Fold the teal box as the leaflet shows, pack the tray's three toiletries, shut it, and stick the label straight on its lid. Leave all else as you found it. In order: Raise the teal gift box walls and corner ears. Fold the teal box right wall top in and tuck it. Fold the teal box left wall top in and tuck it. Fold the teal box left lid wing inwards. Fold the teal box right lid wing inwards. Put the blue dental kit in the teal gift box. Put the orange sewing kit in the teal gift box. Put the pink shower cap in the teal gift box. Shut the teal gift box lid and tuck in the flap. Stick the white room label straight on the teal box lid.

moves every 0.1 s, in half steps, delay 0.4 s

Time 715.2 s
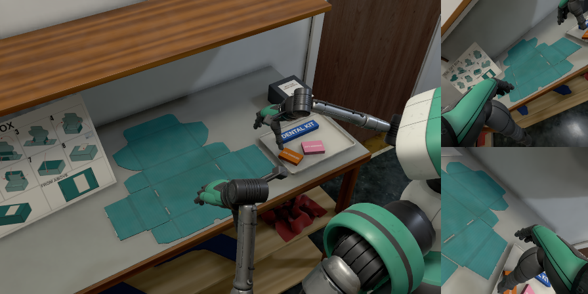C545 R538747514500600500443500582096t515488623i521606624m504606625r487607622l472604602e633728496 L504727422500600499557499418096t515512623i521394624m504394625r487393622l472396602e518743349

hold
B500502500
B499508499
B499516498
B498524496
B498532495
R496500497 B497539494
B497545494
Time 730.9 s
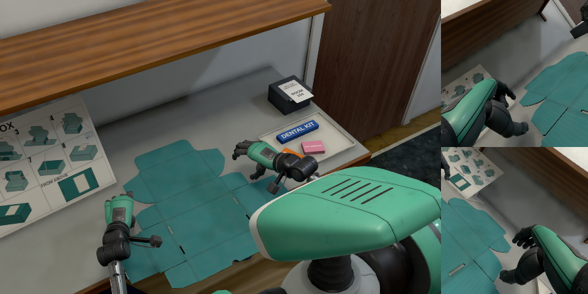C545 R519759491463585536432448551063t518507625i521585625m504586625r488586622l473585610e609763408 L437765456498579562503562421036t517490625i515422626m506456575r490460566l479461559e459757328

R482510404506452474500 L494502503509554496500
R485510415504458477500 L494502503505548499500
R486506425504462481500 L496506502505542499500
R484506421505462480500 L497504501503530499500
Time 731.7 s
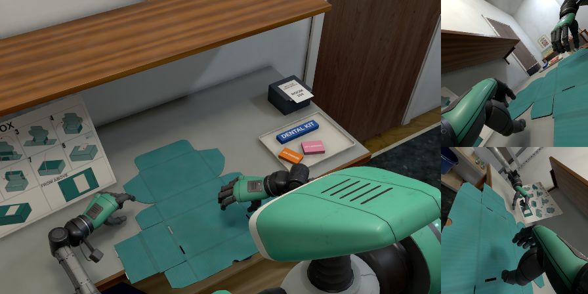C545 R512762454475594525403476494063t515508624i521585625m504586625r488586622l473588610e618756417 L434766456545571554455570445030t515484625i515422626m506456575r490460566l479461559e451740356

R491540453503476488500 L500500500500500500500
R497550482
R500544493
R501540498500500500500
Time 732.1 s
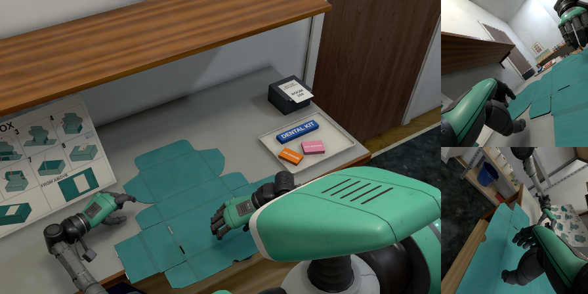C545 R508764434485596523408494461063t515508624i521585625m504586625r488586622l473588610e611755422 L434767456548571552451571449030t515484625i515422626m506456575r490460566l479461559e450736360

R500538500
R500530500 L514502508
L536504521
R502504501i500501500 L556504531
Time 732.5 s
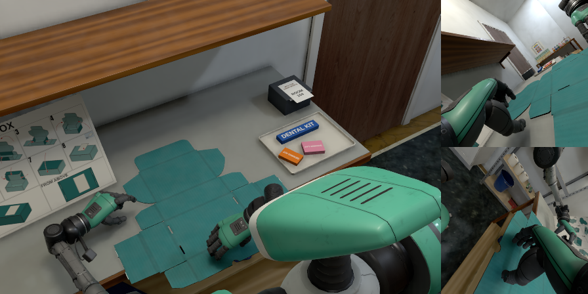C545 R507773427488597523412500452063t515508624i521585625m504586625r488586622l473588610e609756421 L434767456548571552451571449030t515484625i515422626m506456575r490460566l479461559e450736360

R502500501 L560504533
R500472507 L544504523
R496430519 L521502512
R489422547
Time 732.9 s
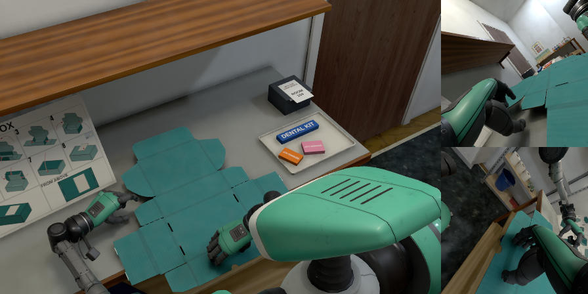C545 R507779427488597523412500452063t515508624i521585625m504586625r488586622l473588610e611757419 L438767458548571552451571449030t515484625i515422626m506456575r490460566l479461559e451738360

R482450582 L500498500
R480476606
R479484615
R481502607
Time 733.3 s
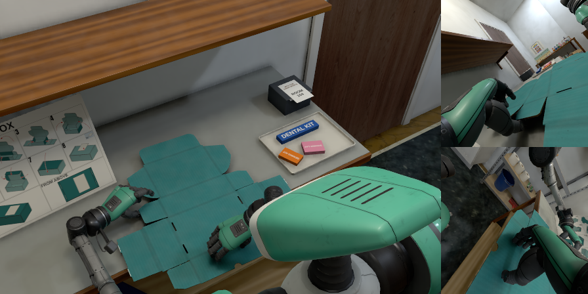C545 R507772429488597523412500452063t515508624i521586625m504586625r488586622l473588610e609756422 L447768463548571552451571449030t515484625i515422626m506456575r490460566l479461559e455741361

R483528589 Lt500499499
R489546558
R497548526e494512490
R500544504
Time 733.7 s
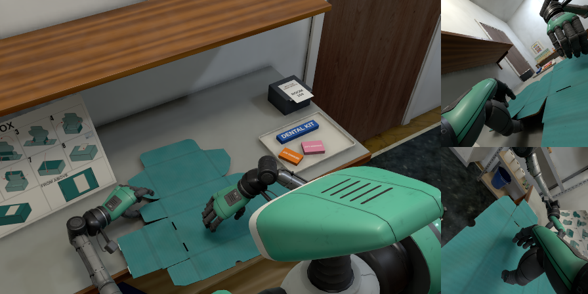C545 R503765448488597523413500452063t515508624i521586625m504586625r488586622l473588610e602750430 L447768463548571552451571449030t515484625i515422626m506456575r490460566l479461559e455741361

R501538498i500499500
R503536499
R503536499
Ri502501501
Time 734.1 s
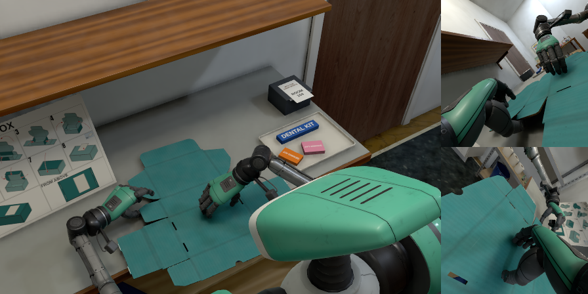C545 R501772462488597522413500451063t515508624i521586625m504586625r488586622l473588610e598749432 L447768463548571552451571449030t515484624i515422626m506456575r490460566l479461559e455742360

Rt502502501 Lt500499501
Ri503502501
Ri503503501
Rt503502500i504503501 Lt501498500
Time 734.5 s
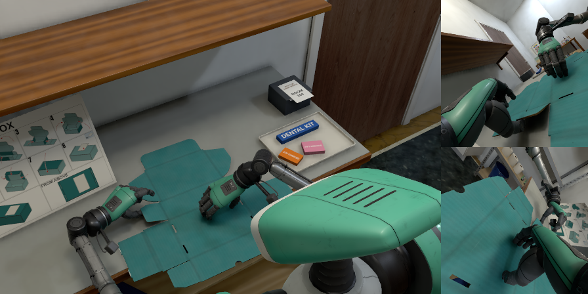C545 R500774461485596523413498452063t514507624i519584625m504586625r488586622l473588610e598750431 L447767462548571552451571449030t515484624i515422626m506456575r490460566l479461559e455741360

L496504507
Rt503502500i504503501
Rt503503500i504503501 L496504507
R502536501
Rt503503501i504504501
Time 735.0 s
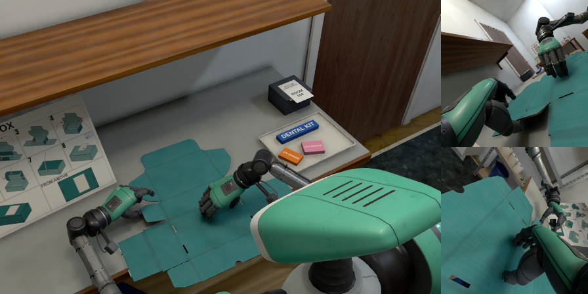C545 R500773461485596523412498452063t514507624i520584625m504586625r488586622l473588610e599750431 L447767462548571552451571449030t515485625i515422626m506456575r490460566l479461559e455742360

Li500502500
L508498502495506504500t500495499i501505499m500500499
Ri504504500 L518494501490512508500t500488498i501512498m500500497r500500498l500500498
L521490503487514511500t501478495i502521495r500500497
L519490504484514512500t503473493i503524493m500500497r500500497l501500497
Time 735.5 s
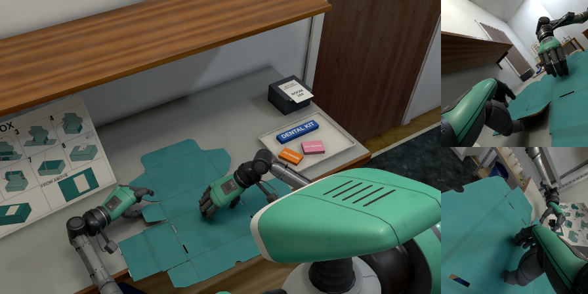C545 R500773462485596523412498452063t515508624i521585625m504586625r488586622l473588610e599750431 L447768463548571552451571449030t516484625i515422626m506456575r490460566l479461559e455741361

L517488503483514513500t503478493i503518494m500500497r500500497
L512490503482512515500t501492498i500504499m500500497r500500497l501499498
L512490503482510515500t500497500i499501501m500500497r500500497l501500498
Ri504504501 L512492503482512515500t501499501i499500501m500500497r500500497l500500498
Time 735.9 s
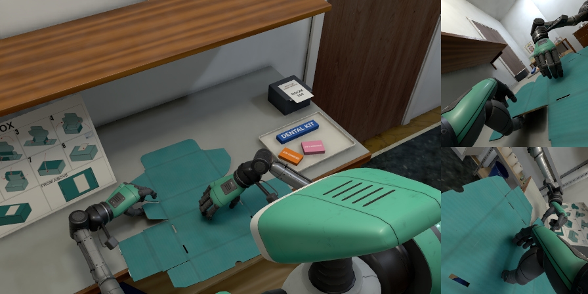C545 R500773462485596523412498452062t515508625i521585625m504586625r488586622l473588610e598750431 L450767462548576545444565449014t515474623i516435623m506456572r490460564l478461558e454740362

L513492505482512515500t502492498i501507498m500500497l500500498
Rt502503500 L513494505481512517500m500500497r500499497l500500498
Ri504505500 L513494505483512518500t503489496i502508497m500500497l500499498
L513496505483512518500t503485495i502513495
